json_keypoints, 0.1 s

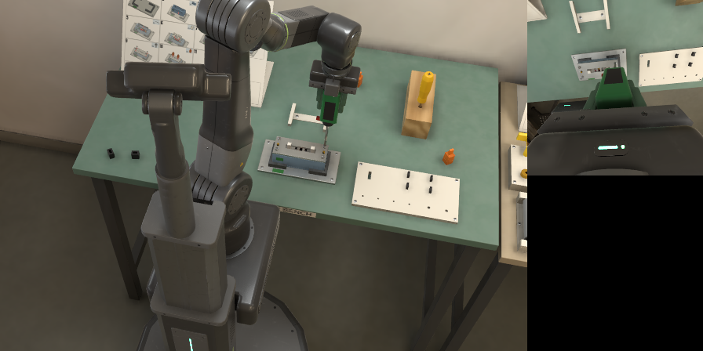R 366 -207 226, 0 0 -100, -2 -100 0, 42. Base. Camera -758 -253 1432, 59 11 -80, 20 -98 2
{"arm": {"points": [366.0, -207.2, 346.0, 366.7, -176.4, 226.0, 365.5, -238.3, 226.0]}, "base": [0.0, 0.0, 0.000]}

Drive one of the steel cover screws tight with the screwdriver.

{"arm": {"points": [365.0, -206.7, 341.8, 365.6, -180.7, 221.8, 364.7, -232.8, 221.8]}, "base": [-0.2, 0.0, 0.000]}
